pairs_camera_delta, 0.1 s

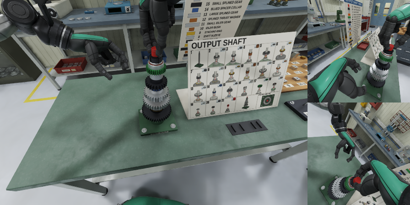R 4 -127 277, 3 66 75, -49 -64 59, 13, tips 14 33 124, 24 59 125, 6 61 125, -10 43 56, -22 42 51. L -117 -102 372, 52 78 34, -59 62 -52, 50, tips 15 -14 124, 24 -79 125, 6 -79 125, -10 -40 66, -21 -39 60. Base. Camera 431, -3 -66 -75

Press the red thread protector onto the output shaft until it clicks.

R: position x=+1 y=-3 z=-2 rotation rx=+0.1 ry=+0.0 rz=+0.1 grip=-12 thumb thumb_x=-1 thumb_y=+0 thumb_z=+0 index index_x=+0 index_y=-1 index_z=+0 middle middle_x=+0 middle_y=-1 middle_z=+0 ring ring_x=+0 ring_y=+0 ring_z=+0 little little_x=+0 little_y=+0 little_z=+0 | L: position x=+0 y=+0 z=+0 grip=+1 thumb thumb_x=+0 thumb_y=+0 thumb_z=+0 index index_x=+0 index_y=+0 index_z=+0 middle middle_x=+0 middle_y=-1 middle_z=+0 ring ring_x=+0 ring_y=+0 ring_z=+0 little little_x=+0 little_y=+0 little_z=-1 | base forward=+0 left=+0 turn_left=+0.0
